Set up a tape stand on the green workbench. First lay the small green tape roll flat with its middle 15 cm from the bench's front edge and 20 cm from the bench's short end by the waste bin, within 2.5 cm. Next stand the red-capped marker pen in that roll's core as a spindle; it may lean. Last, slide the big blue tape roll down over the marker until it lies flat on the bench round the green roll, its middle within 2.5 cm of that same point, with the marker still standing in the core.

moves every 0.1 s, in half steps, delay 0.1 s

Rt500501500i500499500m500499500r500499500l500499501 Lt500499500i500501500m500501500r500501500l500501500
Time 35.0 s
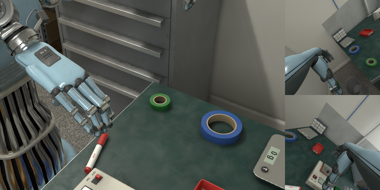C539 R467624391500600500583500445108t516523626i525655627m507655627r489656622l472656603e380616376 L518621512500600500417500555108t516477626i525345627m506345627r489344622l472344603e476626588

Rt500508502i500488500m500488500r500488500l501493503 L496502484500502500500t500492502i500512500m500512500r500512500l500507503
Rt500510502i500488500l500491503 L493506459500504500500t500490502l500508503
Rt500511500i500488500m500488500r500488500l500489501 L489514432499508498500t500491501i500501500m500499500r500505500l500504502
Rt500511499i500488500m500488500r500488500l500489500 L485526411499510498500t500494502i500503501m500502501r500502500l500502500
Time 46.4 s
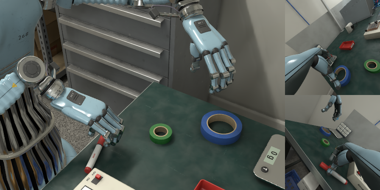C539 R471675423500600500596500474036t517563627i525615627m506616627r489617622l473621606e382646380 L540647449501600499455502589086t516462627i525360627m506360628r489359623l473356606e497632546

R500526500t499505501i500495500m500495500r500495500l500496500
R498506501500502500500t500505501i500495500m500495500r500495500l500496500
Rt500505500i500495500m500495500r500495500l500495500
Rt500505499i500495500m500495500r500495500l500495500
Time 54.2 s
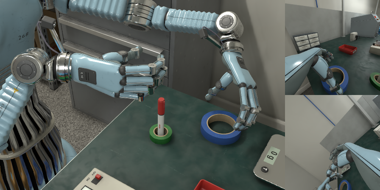C539 R502608416569506573573501431046t516558628i525620628m507620627r489621622l473624606e397664394 L554667439451584477455499589108t516479626i525340625m506342626r489342622l472345603e497636519

Lr500490493l499490490
Ll499492491
hold
hold
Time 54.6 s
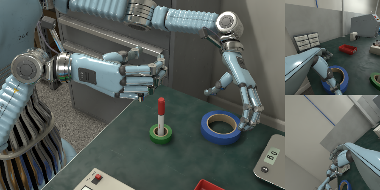C539 R502608416569506573573501431046t516558628i525620628m507620627r489621622l473624606e397664394 L554667439451584477455499589108t516490619i525330618m507330618r489330613l472335593e497636519

L499522503t500496502i499504504m500505504r500505504l500504504
L499542503
L500548500t500495503i500505504m500505504r500505504
L499540498t500495502i500506503m500505503r500505503l500500501
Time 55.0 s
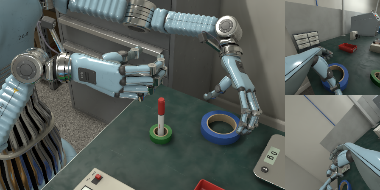C539 R502608416569506573573501431046t516558628i525620628m507620627r489621622l473624606e397664394 L554671439451584477455499589108t516488621i525333621m507333621r489333616l472336594e496638519

L499524498t500496502i500506503m500505503r500505503l500507508
Lt500497503i500505503m500505503r500505503l500503503
L498498501t500498503i500504503m500505503r500505503l501504504
Lt500496502i500505503m500505503r500505503l501505505
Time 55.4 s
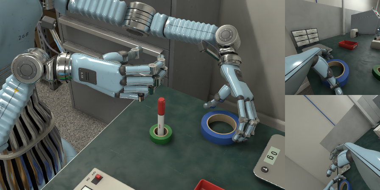C539 R502608416569506573573501431046t516558628i525620628m507620627r489621622l473624606e397664394 L554677439451584477455499589108t516483624i525340624m506339624r489339619l472341600e496640517

Lt500495501i500505502m500505502r500505502l500504504
Li500501500m500505501r500505501
Li500499499m500505500r500505500l500502502
Lm500501500r500505500l500504501
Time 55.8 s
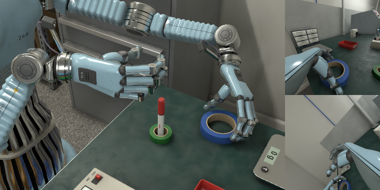C539 R502608416569506573573501431046t516558628i525620628m507620627r489621622l473624606e397664394 L554677439451584477455499589108t517478626i525344627m506345627r489345622l472347605e496640518

Lt500497500r500505500l500505501
Lt500496500m500498500r500505500l500504500
Lt500495500r500505500l500504499
Lt499496499r500505500l500504499
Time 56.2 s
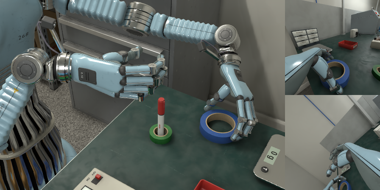C539 R502608416569506573573501431046t516558628i525620628m507620627r489621622l473624606e397664394 L554677439451584477455499589108t517474627i525343626m506346627r489351622l473352607e496640518

Lt499499501m500501500r500497500l500503500
Lt500495501i500504502m500503501l500492499
Lt500489502i500509504m500506502
Lt500484501i499512504m500508501
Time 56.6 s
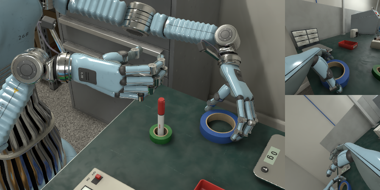C539 R502608416569506573573501431046t516558628i525620628m507620627r489621622l473624606e397664394 L554677439451584477455499589108t516471627i525343626m506346627r489350622l473353606e496640518

Lm500508501r500501501
L500500500t500485500i499512504m500511501r500504501l500502501
Li499513504
Lt501485500
L500496500
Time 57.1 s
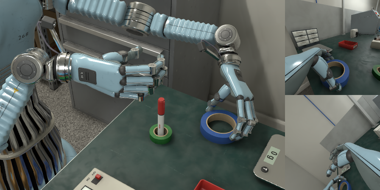C539 R502608416569506573573501431046t516558628i525620628m507620627r489621622l473624606e397664394 L554677439452584477455499589104t516468627i525347628m506347627r489351622l473349606e496640518

L498476501
L496450500
L484426499
L469414495e508488543
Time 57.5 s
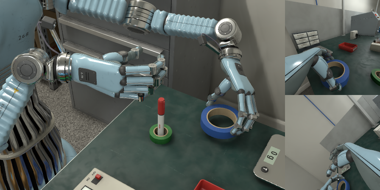C539 R502608416569506573573501431046t516558628i525620628m507620627r489621622l473624606e397664394 L553670439452584477455499589104t516467627i525347628m506347627r489351622l473349606e496639519

L455414495e508488547
L445416494e504490540
L440422492e503490534
L433428491e503488532
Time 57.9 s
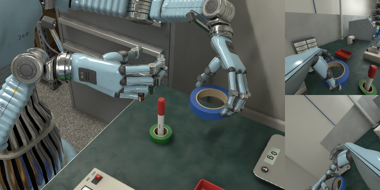C539 R502608416568506573573501431046t516558628i525620628m507620627r489621622l473624606e396664394 L543651437452585477455499589104t516467627i525347628m506347627r489351622l473349606e497637529

L423440489
L415454486
L411474486
L413488487
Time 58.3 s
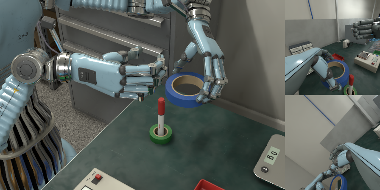C539 R502608416568506573573501431046t516558628i525620628m507620627r489621622l473624606e396664394 L526640434452585477454499589104t516467627i525347628m506347627r489351622l473349606e498635536

L430496490i499511503
L453500494
L476500496
L493500499
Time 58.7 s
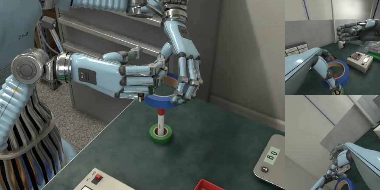C539 R502608416568506573573501431046t516558628i525620628m507620627r489621622l473624606e396664394 L512639433452585477455499589104t516467627i525347628m506347627r489351622l473349606e497637540

hold
hold
L500522500498502501500
L500550500496500502500
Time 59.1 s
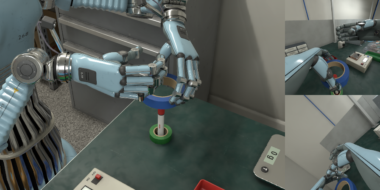C539 R502608416569506573573501431046t516558628i525620628m507620627r489621622l473624606e396664394 L512640432452584477455499589104t516467627i525347628m506347627r489351622l473349606e497637540

L500572500
L498580501
L498586501
L498584501
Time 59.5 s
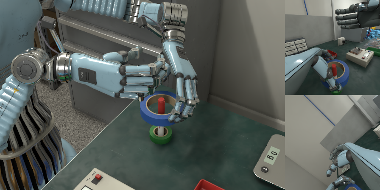C539 R502608416569506573573501431046t516558628i525620628m507620627r489621622l473624606e396664394 L512656432451584475455500589104t516467627i525347628m506347627r489351622l473349606e494646543

L500572500
L500558500
L498546501
L499538503
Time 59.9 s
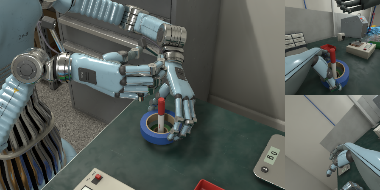C539 R502608416569506573573501431046t516558628i525620628m507620627r489621622l473624606e396664394 L512672432451583475455500589104t516467627i525347628m506347627r489351622l473349606e491654544

L500528500
L500518500
hold
hold
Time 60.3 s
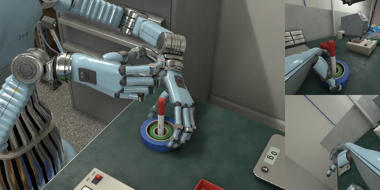C539 R502608416569506573573501431046t516558628i525620628m507620627r489621622l473624606e396664394 L512677432451584475455500589104t516467627i525347628m506347627r489351622l473349606e489658544

L500500500
hold
Lt500488501i499508503m501508502
L498500501t500496501i500503501m500503501r500501500
Lt500501500i500499500m500499500r500499500l500499500
Lt500503500i500497499m500497500r500496500l501500501
L501494502t500504500i500495497m500495498r500494500l500499500
L513476507t500514497i500485491m500483490r500482493l499487487
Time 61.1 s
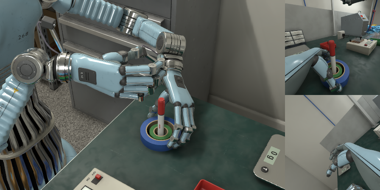C539 R502608416569506573573501431046t516558628i525620628m507620627r489621622l473624606e396664394 L512677432451584475455500589108t516470627i525345627m506345627r489350622l473348606e489658545

L527454513t500519493i500485491m500486491r500484492l500487487
L535436521i500490493m500490493r500487492
L537424526r500494496l500495494e519454506
L537416533t500504497m500499500r500497498l499495494e520448508
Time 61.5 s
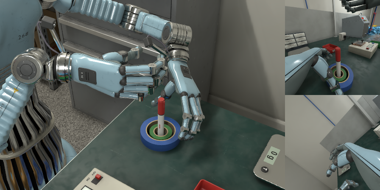C539 R502608416569506573573501431046t516558628i525620628m507620627r489621622l473624606e396664394 L517668435451584475455500589108t516487622i525330618m506330618r489332615l473338597e491653545

L535410539e516448510
L534408541
L530414539
L523430529
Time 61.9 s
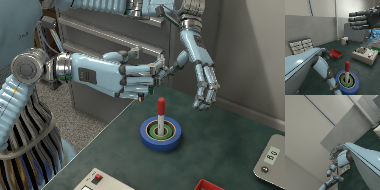C539 R502608416569506573573501431046t516558628i525620628m507620627r489621622l473624606e396664394 L525649443451584475455500589108t516491619i525330617m506329618r489329613l472335594e495641547

L517450521
L508474512
hold
hold
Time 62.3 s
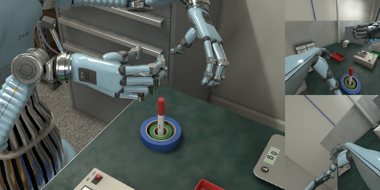C539 R502608416569506573573501431046t516558628i525620628m507620627r489621622l473624606e396664394 L529638448451584475455500589108t516491619i525330617m506329618r489329613l472335593e496635547

hold
hold
hold
hold
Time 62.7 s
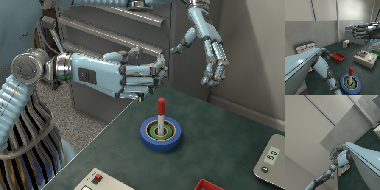C539 R502608416569506573573501431046t516558628i525620628m507620627r489621622l473624606e396664394 L529638448451584475455500589108t516491619i525330617m506329618r489329613l472335593e496635547

hold
hold
hold
hold
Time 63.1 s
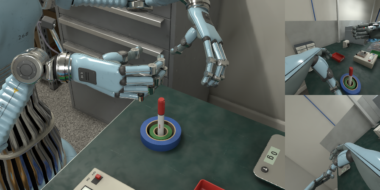C539 R502608416569506573573501431046t516558628i525620628m507620627r489621622l473624606e396664394 L529638448451584475455500589108t516491619i525330617m506329618r489329613l472335593e496635547

done
